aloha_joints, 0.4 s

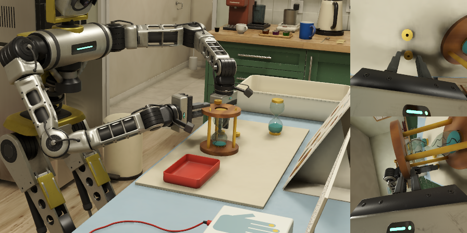R joints 33 7 -39 88 -93 35 35, 502 130 939, 31 95 0, 0 0 -100, 12. L joints 94 49 -106 89 -87 78 40, 487 274 838, -1 0 -100, 1 -100 0, 40. Torso joints 349. Base. Camera 1401 -1405 1451, -53 80 -29, 83 56 3
[1.635, 0.862, -1.846, 1.557, -1.520, 1.353, 0.694, 0.37, 0.575, 0.121, -0.689, 1.543, -1.622, 0.618, 0.610, 0.11, 0.349, 0.000, 0.000, 0.000]

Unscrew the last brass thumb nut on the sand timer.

[1.762, 0.879, -1.812, 1.581, -1.451, 1.481, 0.138, 0.37, 0.575, 0.121, -0.689, 1.544, -1.622, 0.619, 0.610, 0.00, 0.348, 0.000, 0.000, 0.000]
